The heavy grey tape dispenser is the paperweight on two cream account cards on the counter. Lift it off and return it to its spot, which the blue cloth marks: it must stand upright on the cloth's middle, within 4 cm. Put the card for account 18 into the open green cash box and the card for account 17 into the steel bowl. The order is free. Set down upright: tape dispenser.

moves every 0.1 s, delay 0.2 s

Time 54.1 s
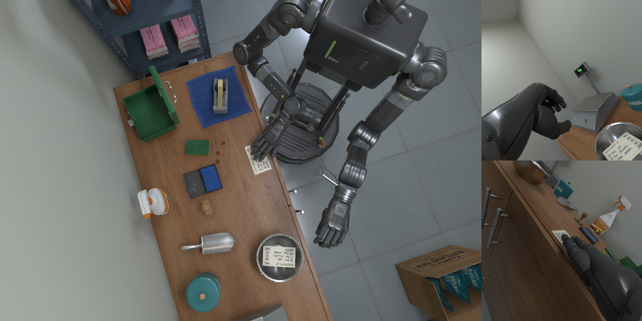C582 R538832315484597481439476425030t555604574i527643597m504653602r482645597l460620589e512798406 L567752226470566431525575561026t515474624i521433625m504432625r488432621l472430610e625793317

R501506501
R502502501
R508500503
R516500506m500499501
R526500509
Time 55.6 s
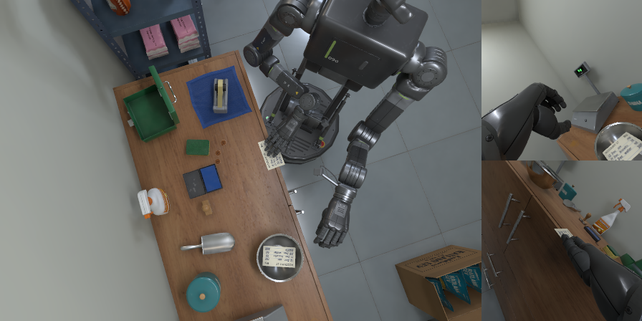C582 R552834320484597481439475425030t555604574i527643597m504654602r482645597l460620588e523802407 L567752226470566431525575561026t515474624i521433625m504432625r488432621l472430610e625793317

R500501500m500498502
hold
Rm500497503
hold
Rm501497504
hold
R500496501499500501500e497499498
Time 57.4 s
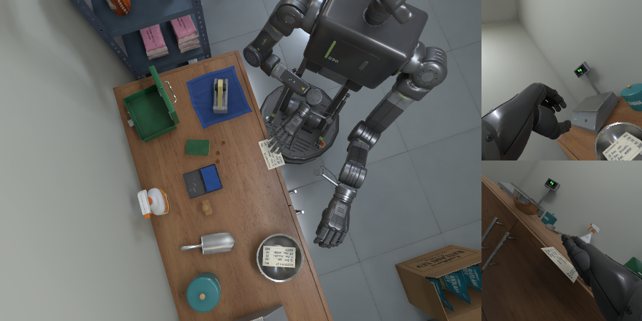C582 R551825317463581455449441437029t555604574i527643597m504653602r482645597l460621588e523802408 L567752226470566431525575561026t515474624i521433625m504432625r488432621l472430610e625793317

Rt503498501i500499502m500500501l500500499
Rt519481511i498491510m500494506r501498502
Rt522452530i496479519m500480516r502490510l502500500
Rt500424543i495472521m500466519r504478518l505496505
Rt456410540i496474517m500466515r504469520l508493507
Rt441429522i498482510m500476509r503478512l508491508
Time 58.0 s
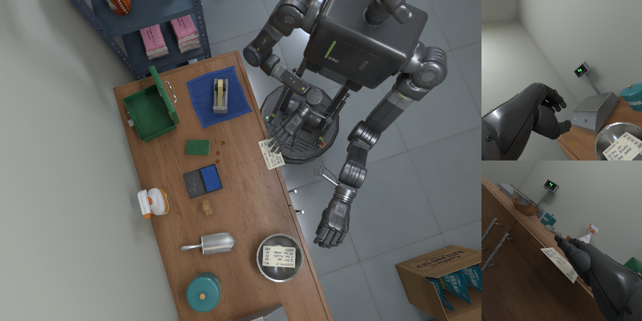C582 R551825317463581454449441438039t572587585i525634607m504646609r483642600l461619590e523802408 L567752226470566431525575561026t515474624i521433625m504432625r488432621l472430610e625793317

Rt458457505i499490505m500486504r502483507
Rt481480497l503495504
Rt491492498m500496500l502495503
R500499500499500501500t494506500i500495501m500493499r500493501l502493504
R501499500496499503500t496511501i500489501m500488499r500489500l501490505e497499497
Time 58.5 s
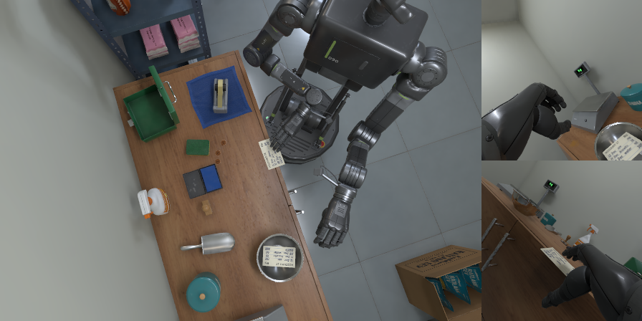C582 R551825317463581454449441438096t521491624i521606624m504608626r488608621l471608600e523802408 L567752226470566431525575561026t515474624i521433625m504432625r488432621l472430610e625793317

R502499500492499506500t499513501i500485501m500488500r500488500l501492504
R502499500488499509500t500510500i500488500m500487500r500489500l500495503
R502498500486498511500t500506500i500489500m500487500r500488500l500493503
R503499500485498512500i500488500m500488500r500488500l500489503
R502499499485498512500t500502498i500488500m500488500r500488500l500492502
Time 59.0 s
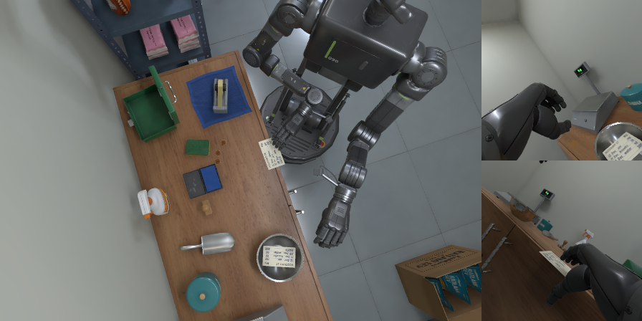C582 R551824317457572446454431444076t515501626i521590625m504593625r488594622l472596606e522802407 L567752226470566431525575561026t515474624i521433625m504432625r488432621l472430610e625793317

R503499499485498511500t500507500i500488500m500488500r500488500l500491501
R501499499485498511500t500512500i500488500m500488500r500488500l500489500
R500501499485499511500t500512500i500495500m500489500r500488500l500488500
R496504499485500512500t500511500i500494500m500495500r500495500l500488500
R493507498485500512500t500511500m500496500r500496500l500495500
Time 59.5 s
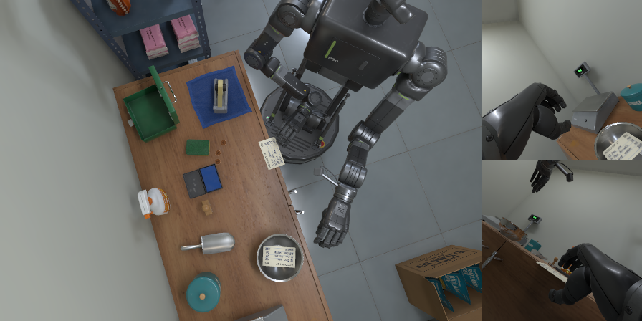C582 R552823316447545428473411464048t515510625i521572626m504573625r488575622l472581609e523802405 L567752226470566431525575561026t515474624i521433625m504432625r488432621l472430610e625793317

R490508496487499510500t500503500i500499500m499500500l501495500
R488507496489499508500t500509498i500493498m500496499
R486504495493500505500t500502500i500499500m500499500e502500495
R484502495t500504500i500498500e499500501
R487500496t501513497i500495499m500497499
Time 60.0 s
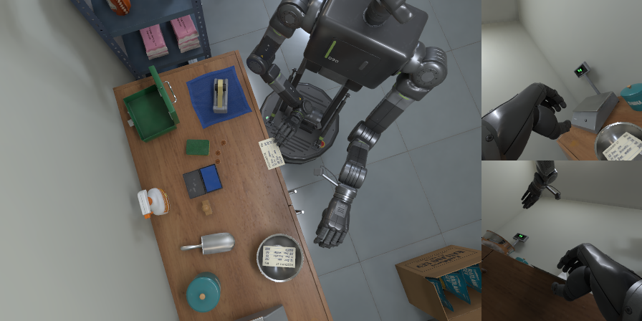C582 R548825314442515420491401487028t515523624i521566625m504567625r488567622l473569609e526803399 L567752226470566431525575561026t515474624i521433625m504432625r488432621l472430610e625793317

R493500499500500500500t499500500i500501500m500501500
Rt500499501
R500500500
hold
R500499500t500503500i500498500m500498500r500497500l500497500
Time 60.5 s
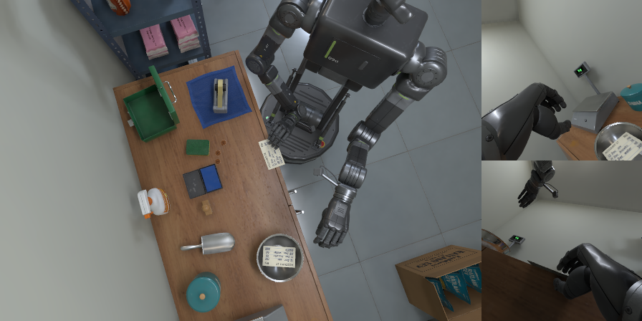C582 R543826312442512420493401490021t515529624i521564625m504565625r488567622l473569609e525803399 L567752226470566431525575561026t515474624i521433625m504432625r488432621l472430610e625793317

Rt500506499i500496500m500496500r500495500l500495500
Rt500506499r500495500
Rt500505500i500496500m500496500r500495500l500495500
Ri500496500m500496500r500495500l500495500
Rt500502500i500496500m500496500r500495500l500495500
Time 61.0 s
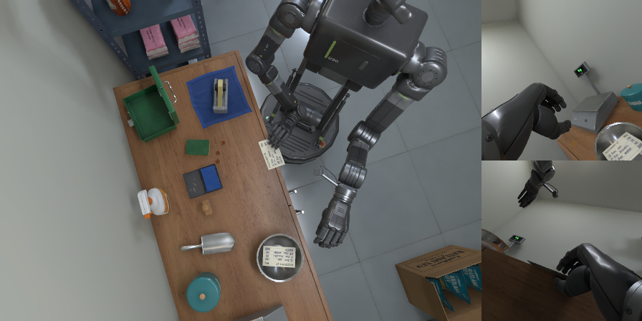C582 R543826312442512420493401490014t515533624i521562625m504563625r488562622l473564609e525803399 L567752226470566431525575561026t515474624i521433625m504432625r488432621l472430610e625793317

Rt500504500i500496500m500496500r500494500l500495500
Ri500495500m500496500r500494500l500495500
Rt500504500i500495500m500496500r500494500l500495500
Rt500504500i500495500m500496500r500500499l500496500
Rt499504500i500495500m500495500
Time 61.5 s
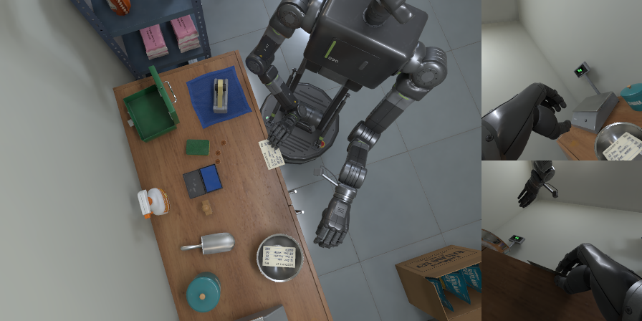C582 R543826312442512420493401490003t515538624i521556625m504556625r488555623l472556609e525803399 L567752226470566431525575561026t515474624i521433625m504432625r488432621l472430610e625793317

Ri500499500m499500500r500498499l500498500
Rt500505498i500496498m500499499r500498499l500497500
Rt502512495i500494497m500497498
R500498500t502516493i499490495m501495497r500497499
R501489500t502515494i499491496r500498499l501498499
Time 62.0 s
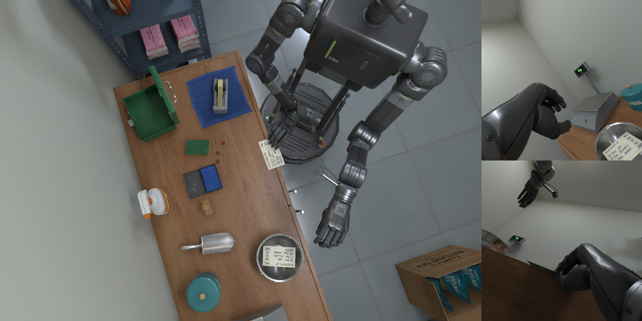C582 R543825312442512420493401490000t515541624i521553626m504555625r487555622l472552610e525803399 L567752226470566431525575561026t515474624i521433625m504432625r488432621l472430610e625793317

R500477500500501499500i499490496m500495498l501498499
R490465496503506497500r501499500
R478457491505511495500m500497499
R468455487507513494500i499489496
R463457487508514492500
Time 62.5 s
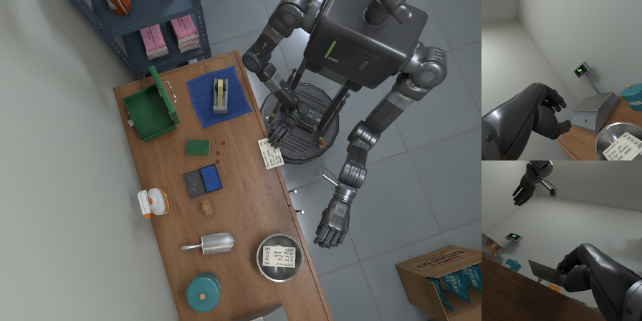C582 R540815311438516424490401487000t516542624i521553625m504553624r488553621l472550609e521802401 L567752226470566431525575561026t515474624i521433625m504432625r488432621l472430610e625793317

R461459488509514491500
R460458489509513490500e487494493
R459459491508510490500e484492491
R457459492508509489500e483491491
R455460494508507488500e482490491
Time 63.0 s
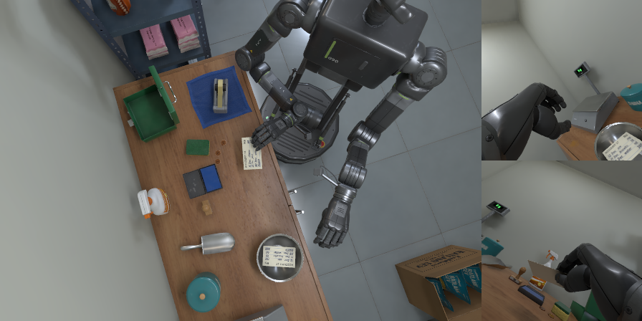C582 R520794306426538444470407477000t516542624i521553626m504553625r488552621l472550609e514799401 L567752226470566431525575561026t515474624i521433625m504432625r488432621l472430610e625793317

R455461496508505488500e480488491
R454462499507503487500e477485492
R453463501506502486500e475482494
R453465503505500486500e472479498
R452466505505498486500e470477502
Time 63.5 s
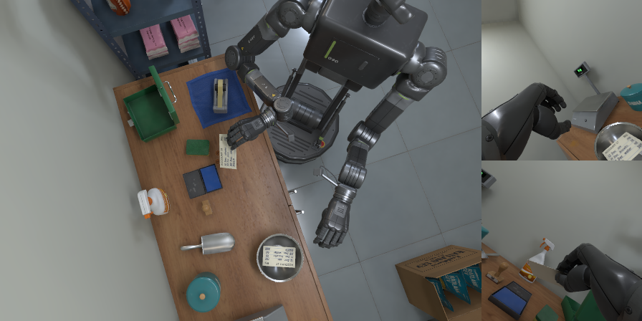C582 R496776304433561458448421469000t516542624i521553626m504553625r488552621l472550609e504793397 L567752226470566431525575561026t515474624i521433625m504432625r488432621l472430610e625793317

R451468508504496485500e469475509
R450469511502494484500e469472516
R450472514501493484500e471471525
R450475517500491485500r500499500l499500500e474470531
R449477520499490485500
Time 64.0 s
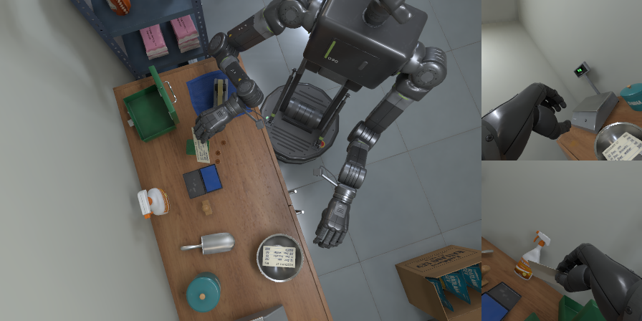C582 R471760307454579459431439460000t516542624i521553626m504553625r488552621l472550609e489780399 L567752226470566431525575561026t515474624i521433625m504432625r488432621l472430610e625793317

R449481523497489485500
R449484525495488485500
R450489527494487486500
R451494530492486488500
R452498532490487490500e505498521
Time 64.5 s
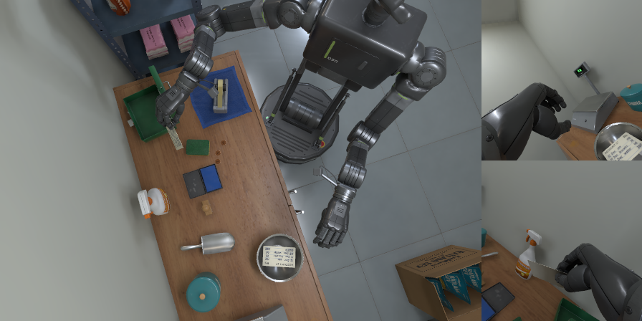C582 R445751318485585450426457448000t516542624i521553626m504553625r488552621l472550609e479766418 L567752226470566431525575561026t515474624i521433625m504432625r488432621l472430610e625793317

R453503535488488491500e508508510
R455508536486488493500
R457515537485489496500i499489495r500498499l501499500
R459519538484490498500
R463524538483492501500
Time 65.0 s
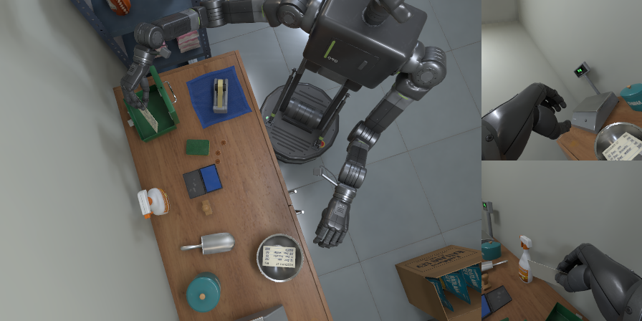C582 R420752335512574433433457440000t516542624i521553626m504553625r488552621l472550609e481765427 L567752226470566431525575561026t515474624i521433625m504432625r488432621l472430610e625793317

R467528536482493502500
R476537529485495503500
R484543521489497503500
R493540511495499502500
R498529503
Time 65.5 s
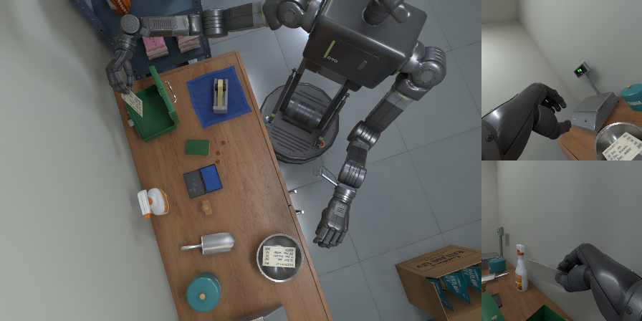C582 R403767352521552417440439447000t516542624i520553625m504553624r488551621l472550609e481769418 L567752226470566431525575561026t515474624i521433625m504432625r488432621l472430610e625793317

R501515500
R502505500
hold
hold
hold
hold
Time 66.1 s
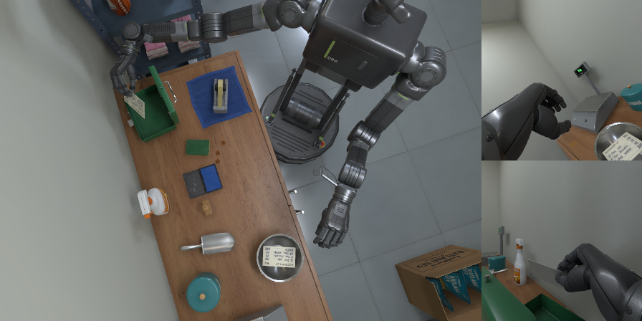C582 R402778354520550416441437449000t516542624i520553625m504552624r488551621l472550609e481770414 L567752226470566431525575561026t515474624i521433625m504432625r488432621l472430610e625793317

Rt501514495m500499500
R503497501
R503496501
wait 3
R502500500 L501500500
R502504500e499505496 L501505500e496505502
R502512500e499513493 L502513500e494513503
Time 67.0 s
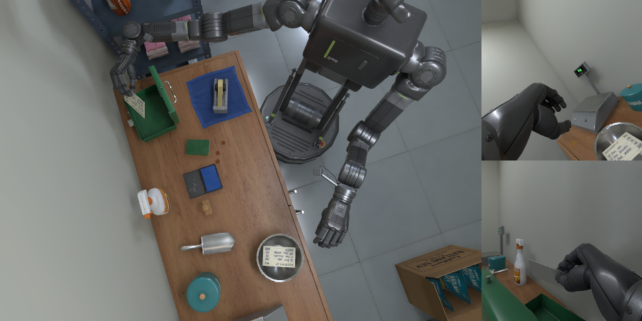C582 R402777354520550416441437448000t515542624i520553625m504553625r488551621l472550609e481770415 L567752226470566431525575561026t515474624i521433625m504432625r488432621l472430610e625793317

R501520500e499520492 L502521500e494521504
R501525500e499523492 L501526500500500500500e495524505
R501525500m500498499l499500500e499523493 L501526500e496524504
R502521499e499523495 L501523500e496523502
R502519500e499522497 L501520500e496522500
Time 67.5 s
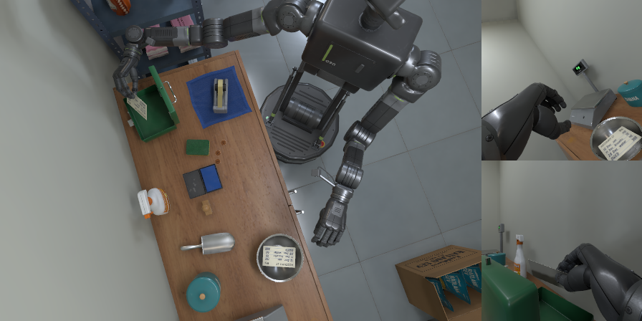C582 R402786354520550416441438448000t515542624i520553625m504553625r488551621l472550609e481778412 L567760226470566432525575562026t515474624i521433625m504432625r488432621l472430610e623800319

R502519500e499522497 L501520500e496522500
R501520500l501499500e499522496 L502521500e496523500
R501520500e499523496 L502522500e496523500
R501520500e499524496 L501521500e495523499
R501518500e499524496 L501519500e494523498
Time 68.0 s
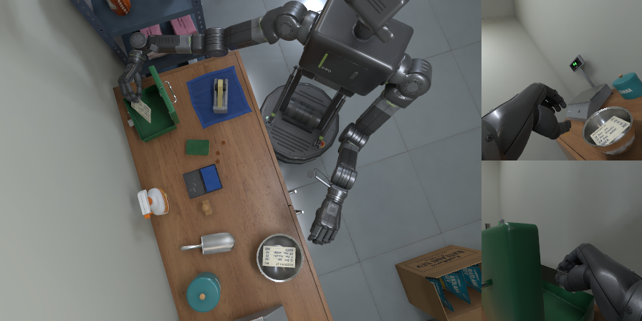C582 R402797354520550416441437448000t515542624i520553625m504553625r488551621l471550609e481790410 L567772226470566432525575562026t515474624i521433625m504432625r488432621l472430610e622812319

R502516500e499525495 L501517500e493522497
R502511500e499524496 L501511500e492520495
Re499513497 Le494510496
L502499500
Rl499500500
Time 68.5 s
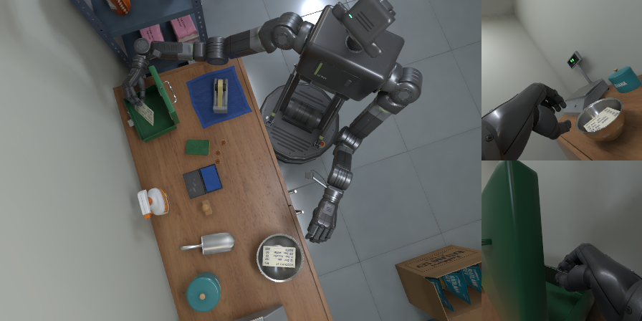C582 R402807354520550416441437448000t515542624i520553625m504553625r488551621l472549609e481803408 L567782226470566432525575562026t515474624i521433625m504432625r488432621l472430610e619824318

hold
hold
hold
Rt500507498i500494498m500499500r500499500
Rt500501500i500499500m500499500r500499500
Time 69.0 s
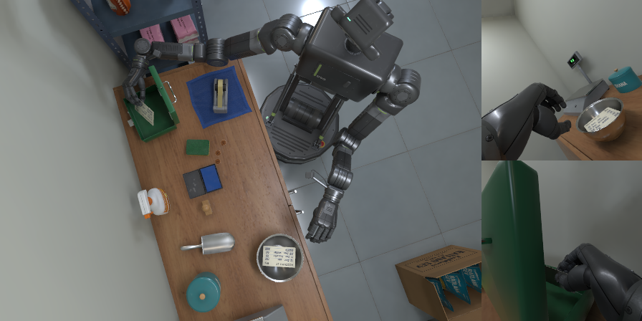C582 R402807354520550416441437449000t515542624i520553625m504553625r488551621l471550609e481804407 L567781226470566431525575562026t515474624i521433625m504432625r488432621l472430610e619824318

Rt500499500i500501500m500501500r500501500l500501500
Rt500499500i500501500m500502500r500502500l500502500
Rt500498500i500502500m500503500r500503500l500503500
Rt500498500i500503500m500503500r500504500l500504500
Rt500492500i500508500m500508500r500509500l500511500
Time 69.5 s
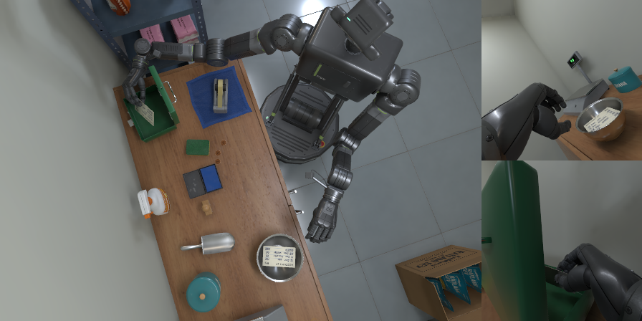C582 R402807354520550416441437448000t515540624i520555626m504554625r488552621l471551609e481804407 L567782226470566432525575562026t515474624i521433625m504432625r488432621l472430610e619824318

Rt500488500i500511500m500512500r500509500l500515500
Rt500489500r500510500l501513500
Rr500507500l501508500
Rl501504500
hold
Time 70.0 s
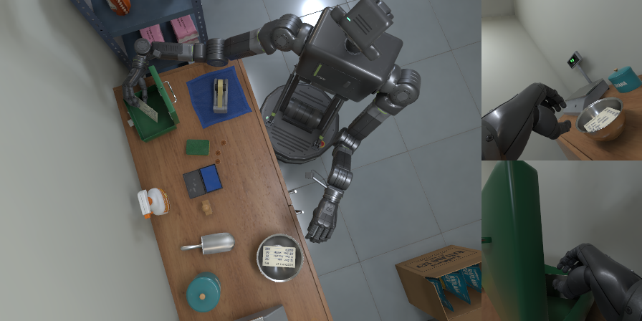C582 R402807354520550416441437448023t515528624i521566626m504567625r488564621l472567609e481804407 L567782226470566432525575562026t515474624i521433625m504432625r488432621l472430610e619824318

hold
Rr500501500
R502495503
R504489509
R504478514
R502464516
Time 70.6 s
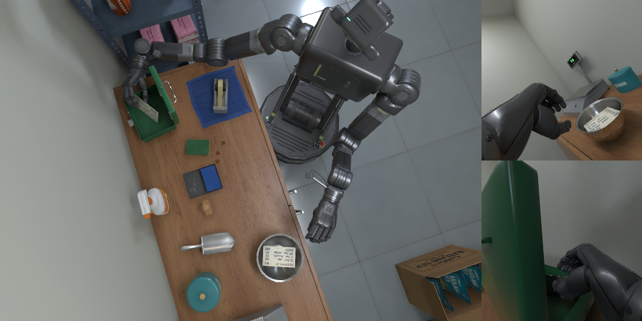C582 R402807354520550416441437448026t515527624i521567626m504568625r488568621l473570609e481804407 L567782226470566432525575562026t515474624i521433625m504432625r488432621l472430610e619825318

R500453515
R499449512
R499447508
R500446506
R502447504
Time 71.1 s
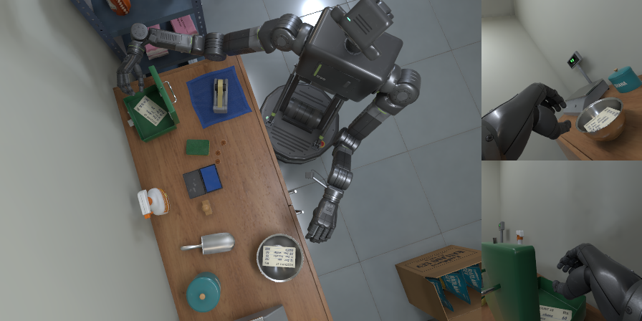C582 R402789361520550416441437449026t515527624i521567626m504568625r488568621l473570609e479800412 L567782226470566431525575562026t515474624i521433625m504432625r488432621l472430610e619824318

R502447504
R502453503
R501465503
R501477502
hold
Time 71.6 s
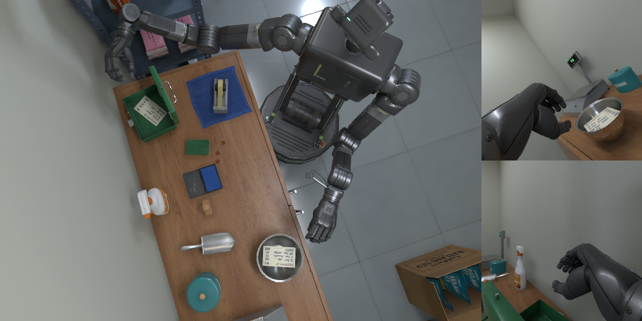C582 R402762364520550416441438448026t515527624i521567626m504568625r488568621l473570609e473789415 L567782226470566431525575562026t515474624i521433625m504432625r488432621l472430610e619825318

hold
R502499499 L501499500
hold
hold
hold
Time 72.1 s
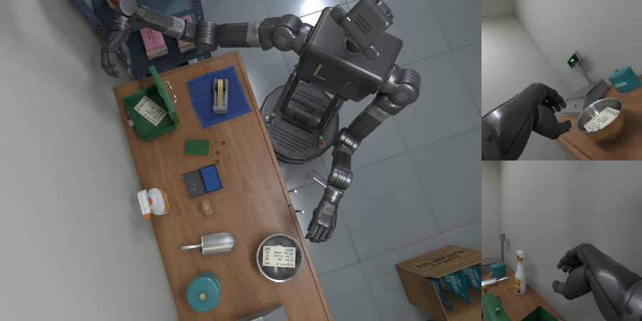C582 R402757364520550416441437448026t515527624i521567626m504568625r488568621l473570609e472786415 L567782226470566432525575562026t515474624i521433625m504432625r488432621l472430610e619825318

hold
hold
hold
hold
hold
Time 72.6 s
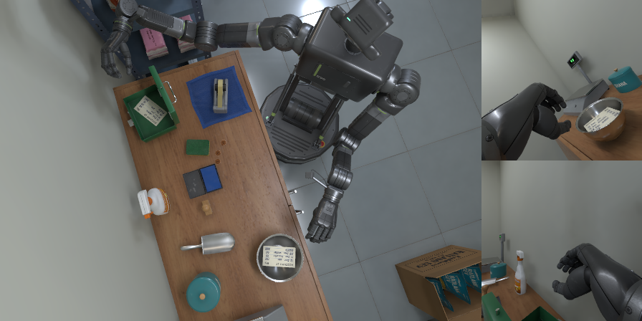C582 R402757364520550416441437448026t515527624i521567626m504568625r488568621l473570609e472787415 L567782226470566432525575562026t515474624i521433625m504432625r488432621l472430610e619824318

hold
hold
hold
hold
hold
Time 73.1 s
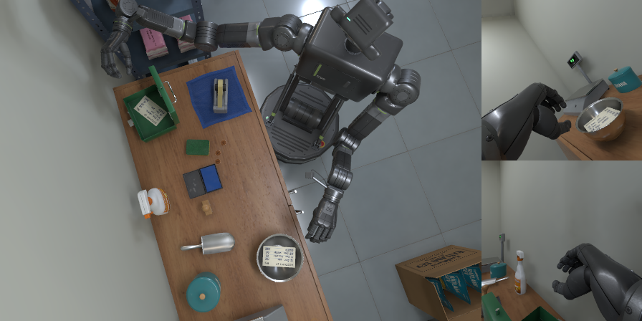C582 R402757364520550416441437448026t515527624i521567626m504568625r488568621l473570609e472787415 L567782226470566432525575562026t515474624i521433625m504432625r488432621l472430610e619824318

done
